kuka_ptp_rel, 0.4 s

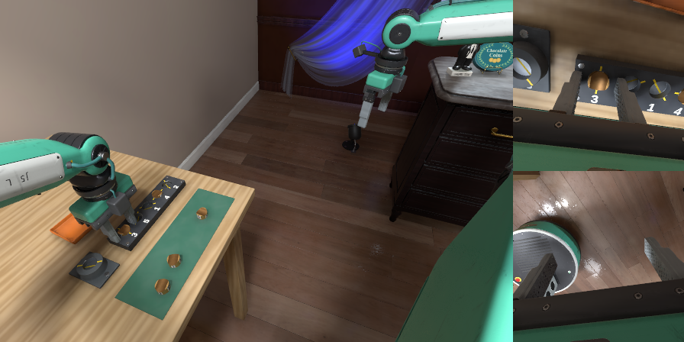R joints 15 111 -16 117 108 -80 19, 409 -523 146, 0 0 -100, 0 -100 0, 110. L joints 110 20 -127 85 -67 64 77, 652 115 30, 0 0 -100, 40 -92 0, 42. Torso joints 514. Camera 194 144 502, 53 -52 -67, -71 -70 -1

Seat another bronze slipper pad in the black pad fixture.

R: PTP_REL {A1 0.05, A2 0.03, A3 -0.03, A4 0.05, A5 0.01, A6 0.01, A7 0.02}
L: PTP_REL {A1 2.02, A2 2.56, A3 2.13, A4 5.04, A5 -1.32, A6 1.96, A7 -11.19}
